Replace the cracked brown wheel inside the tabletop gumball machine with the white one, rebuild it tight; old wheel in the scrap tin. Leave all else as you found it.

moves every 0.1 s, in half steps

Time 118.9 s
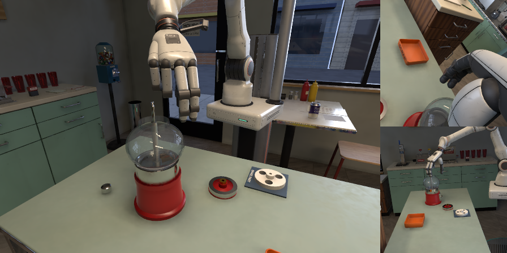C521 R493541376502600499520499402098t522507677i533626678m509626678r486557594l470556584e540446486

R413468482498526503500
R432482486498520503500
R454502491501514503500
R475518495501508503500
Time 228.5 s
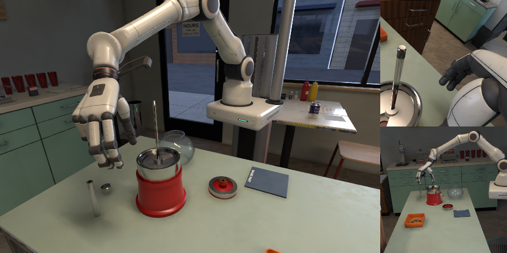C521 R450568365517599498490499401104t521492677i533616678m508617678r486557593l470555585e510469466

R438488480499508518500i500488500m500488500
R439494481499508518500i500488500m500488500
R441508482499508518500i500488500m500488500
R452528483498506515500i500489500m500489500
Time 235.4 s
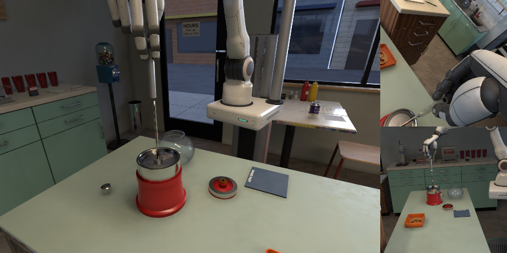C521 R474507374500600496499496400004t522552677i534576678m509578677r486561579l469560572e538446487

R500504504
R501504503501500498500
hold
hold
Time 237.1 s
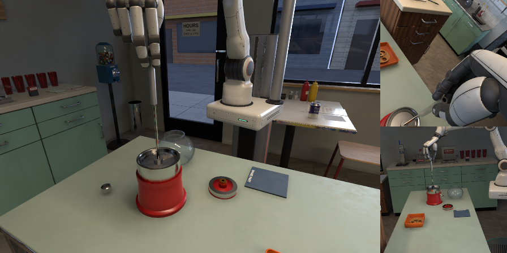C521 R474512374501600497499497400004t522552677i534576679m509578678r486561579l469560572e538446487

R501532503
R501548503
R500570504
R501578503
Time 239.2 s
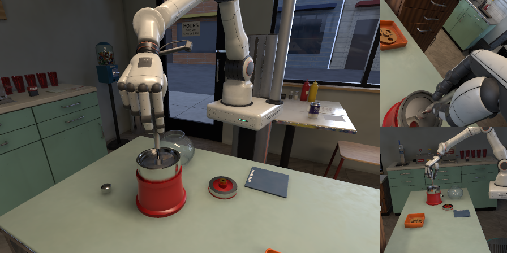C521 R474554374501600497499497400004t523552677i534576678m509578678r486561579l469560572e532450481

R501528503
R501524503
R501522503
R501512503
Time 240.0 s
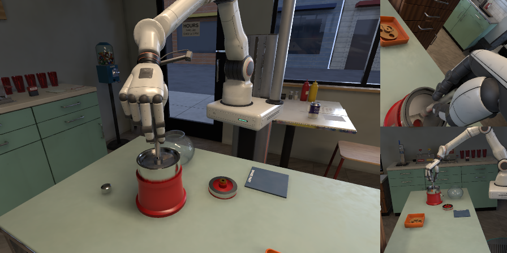C521 R475561374501600497499497400004t523552677i534575678m509578678r486561579l469560572e531451479

Rt500499500i500501500m500501500
Rt500499500i500502500m500501500
Rt500498500i500502500m500502500
Rt500498500i500502500m500502500
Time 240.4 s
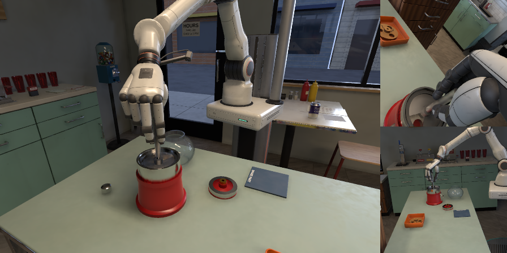C521 R475561375501600497499497400009t522550677i534578678m509580678r486561579l469560572e531451479

Rt500495500i500507500m500506500r500499502l500499502
Rt499490500i499514500m500511500
Rt499491500i499513500m500511500r500499507l501497507
Rt499495500r500499505l501498504
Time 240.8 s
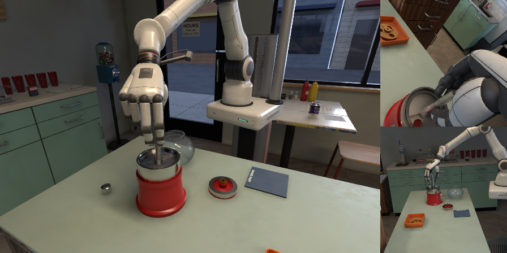C521 R475561375501600497499497400031t521540677i533592678m509592678r486559584l469557577e531451479

Rr500498509l501498508
hold
R501496503r500499506l501499505
R501480503
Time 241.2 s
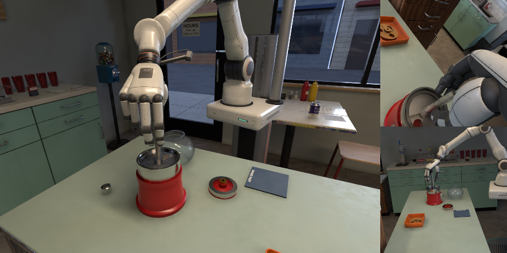C521 R475560375502600497499497400033t521540677i533593678m509593678r486557592l470555583e531451479

R501458503r500500502l501500502
R501438503
R501426503
R501420503
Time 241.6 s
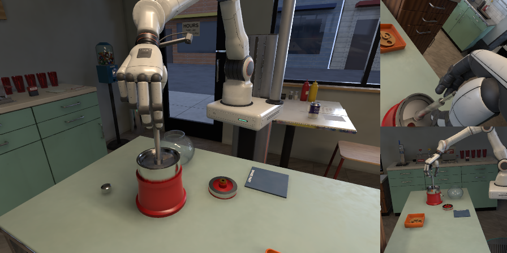C521 R474547375501600496499496400033t521540677i533593678m509593678r486557594l470555585e534449482

R501420503t500498500i500502500m500502500
R501420505t500492500i500508500m500508500
R503420511t500487500i500513500m500513500
R505434531t500484500i500516500m500516500
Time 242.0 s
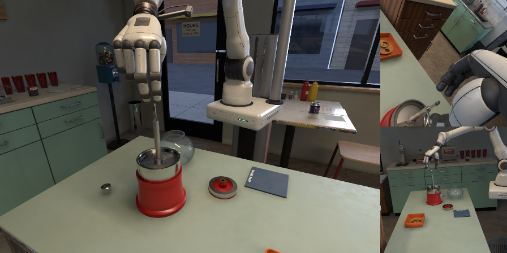C521 R475530376501600496499496400053t521529677i533604678m509604678r486557594l470555585e537447486

R507454551t500483500i500517500m500517500
R512476567502498501500t500482500i500517500m500517500
R514496575t500485500i500514500m500514500
R513508580503498499500
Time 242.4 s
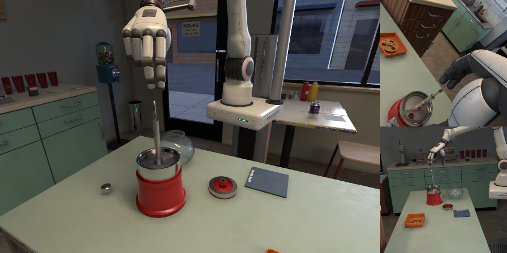C521 R477526391500600496500496400095t521509677i533625679m509624678r486557594l470555585e544443495

R513512580
R514514578503496499500
R513516580
R513518577
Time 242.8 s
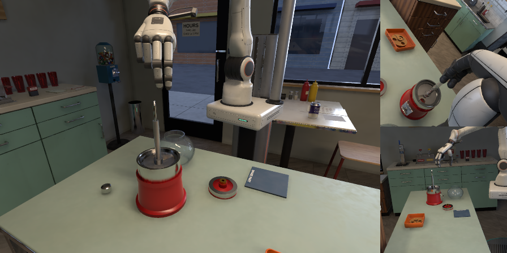C521 R479529407500600497501497400099t521506677i533626679m509626678r486557594l470555585e552441504

R512526574504498498500
R512536570
R510546562504498500500
R508558553
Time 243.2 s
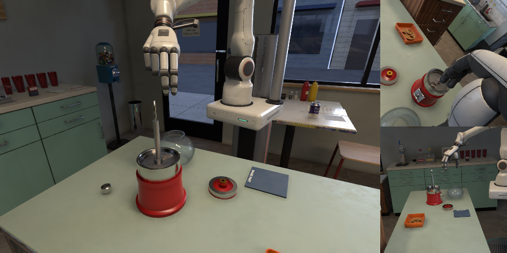C521 R482537422500600498503498400099t521506677i533626679m509626678r486557594l470555585e558441509

R505566542503498499500
R504574528
R504576516
R502578508
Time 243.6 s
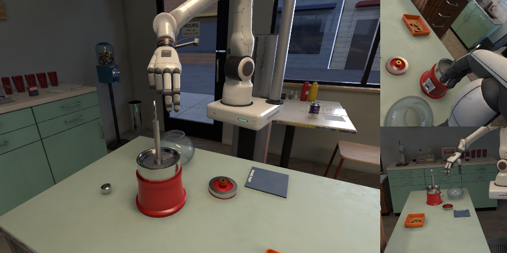C521 R483553427501600499503498400099t521506677i533626679m509626678r486557594l470555585e555441508

R500576504
R501576503
R502572501
R500558500
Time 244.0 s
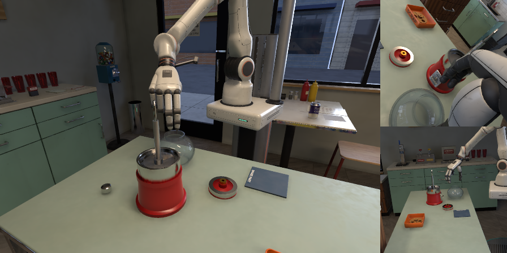C521 R483570427501600499503499400099t521506677i533626679m509626678r486557594l470555585e547442503

R501542503
R501520503
hold
R500498500
hold
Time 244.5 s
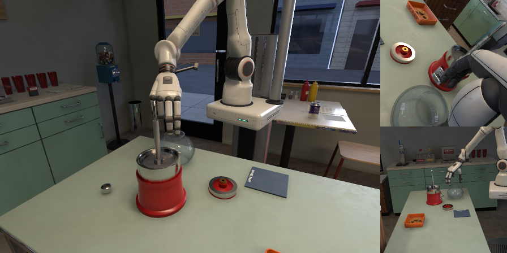C521 R482574427501600499503499400099t521506677i533626679m509626678r486557594l470555585e543443501

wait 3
R502500501
hold
hold
R500498500
hold
R500504500
R502516501
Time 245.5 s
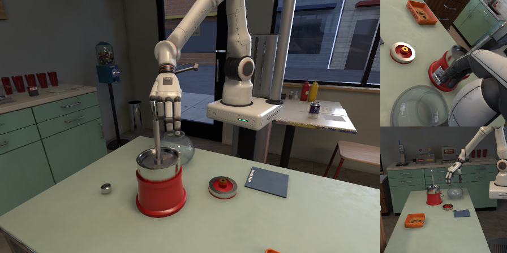C521 R483575427501600499503499400099t521506677i533626679m509626678r486557594l470555585e543443501

R502526501
R500528500
R499526502
R499520502
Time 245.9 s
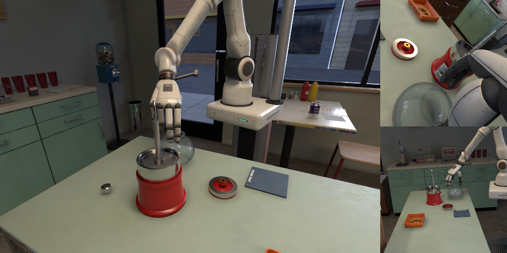C521 R482581427501600499503499400099t521506677i533626679m509626678r486557594l470555585e539444498

R502514501t500504500i500497500m500495500
R502508501
Rt500504500m500495500
R501500503t500504500i500497500m500495500
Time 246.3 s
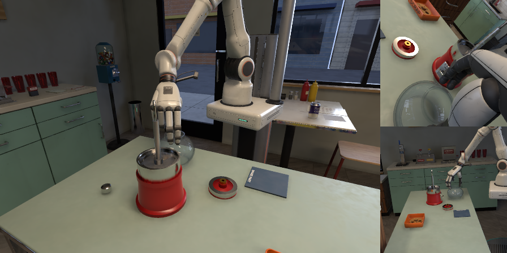C521 R483583427501600499503499400091t521510677i533623679m509621678r486557594l470555585e538444497

Rm500495500
Rt500503500i500497500m500495500
R500498500t500504500i500497500m500495500
Ri500497500m500495500
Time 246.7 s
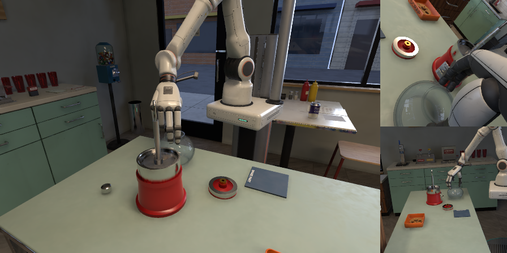C521 R483583427501600499503499400081t521515677i533619678m509614678r486557594l470555585e538444497

Rt500504500i500497500m500495500
Rt500499500i500496500m500495500
Ri500496500m499500500
Ri500496500m500501500
Ri500495500
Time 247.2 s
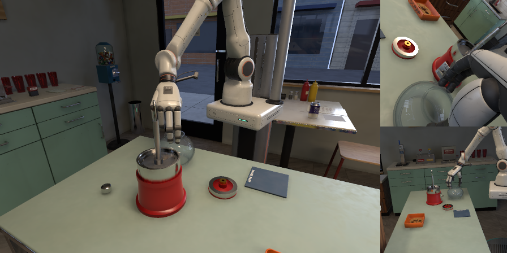C521 R483583427501600499503499400078t521514677i533614679m509612678r486557594l470555585e538444497

Ri500495500
Ri500494500
Rt500505499i500498499m500498499
Rt501514499i500495499m500493499r500500497l500501497
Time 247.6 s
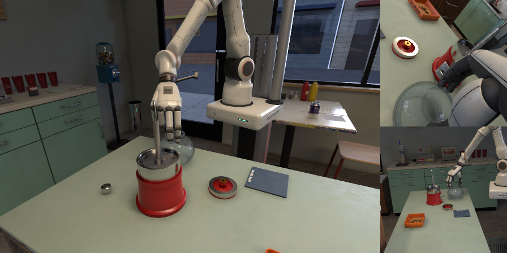C521 R483583427501600499503499400076t521514677i534610678m509612678r486557594l470555585e538444497

Rt501523498i499491499m500490498r500500496l501500496
Rt502523498i499489499m500490498r500500496l501501496
R502490501t501524497i499486498m500488497r500500496l501501496
R502476501r500500496l501501496
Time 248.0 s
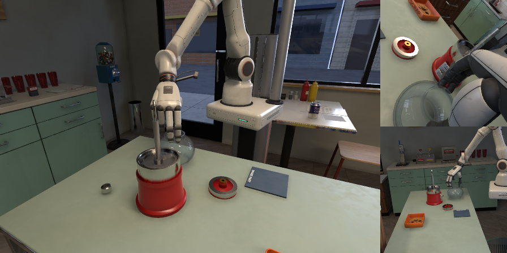C521 R483582427501600499503499400072t521517677i534610678m509610678r486557589l470557580e538444498

R502454501r500501496
R499432502r500501496l500501497
R499412502
R501396503t502524497r499501496l500501497
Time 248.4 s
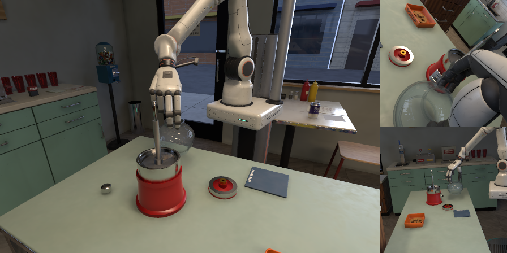C521 R482566427500600498503498400072t521517676i534610678m509610677r486558584l470558576e547442503

R502386501
R502386501r499501497l500501497
R498384499
R498384499r500502498l500501499
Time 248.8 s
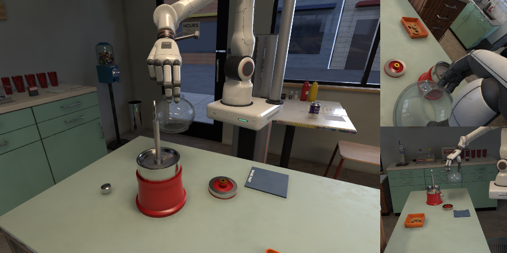C521 R482542427500600498503498400072t521517676i534610678m509610677r486559580l469559572e558441510

R498386492
R498388480
R494394464
R492404447
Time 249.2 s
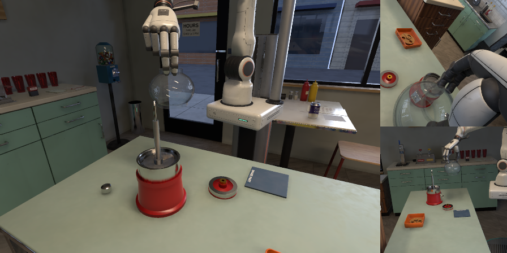C521 R482521423500600499503499400072t521517676i534610678m509610677r486560579l469560572e561441511

R489416428500502500500
R487430416
R485438408498502499500
R485446403498504499500
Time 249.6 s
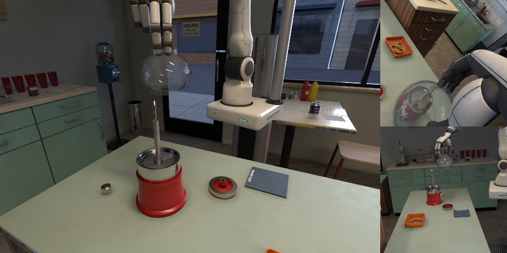C521 R478504402501600500502500400072t521517676i534610678m509610677r486560579l469560572e552441504

R483448402
R485450403
R485460410496502502500
R488476418
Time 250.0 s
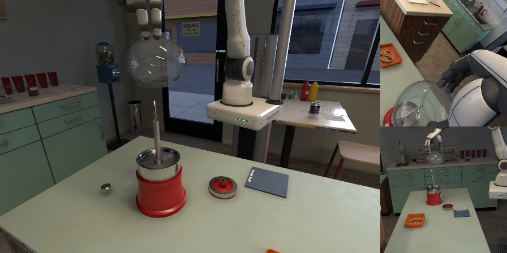C521 R476496383501600501500501400072t521517676i534610678m509610677r486560579l469560572e541445491

R490504438
R493540461496502500500
R495568481
R499580495t503524497r499501500
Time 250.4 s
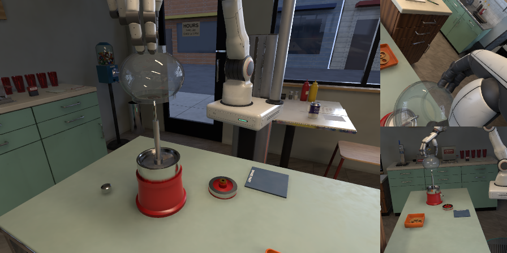C521 R474503373501600500499500400072t521517676i534610678m509610677r486560579l469560572e536447485

R501586503
R501586505
R500584504
R500586504499500502500
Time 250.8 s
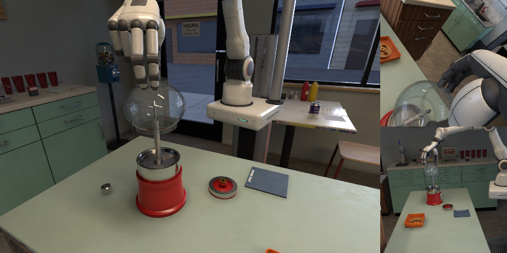C521 R474524373501600499499499400072t522517677i534610678m509610677r485561580l469560572e537447485

R500584504
R500582504
R500568504
R501550503
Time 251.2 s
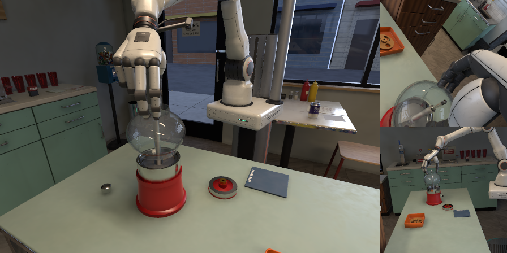C521 R474541373501600499499499400072t522517677i534610678m509610677r485561580l469560572e535448483

R501530503
hold
hold
hold
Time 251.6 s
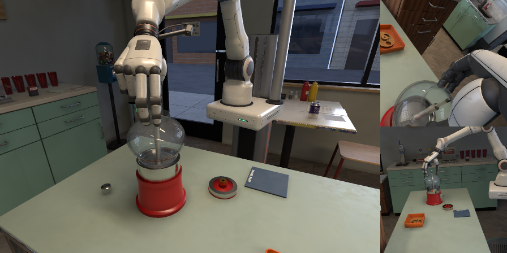C521 R474544373500600499499499400072t522517677i534610678m509610677r485561580l469560572e534449482

hold
R501506503
R500514504
R500516504
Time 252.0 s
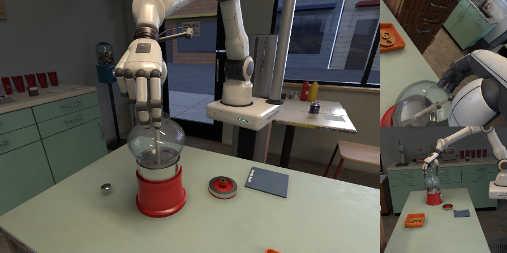C521 R474546373500600499499499400072t522517677i534610678m509610677r485561580l469560572e534449481

R501512503
Rt500524497
hold
R501498503
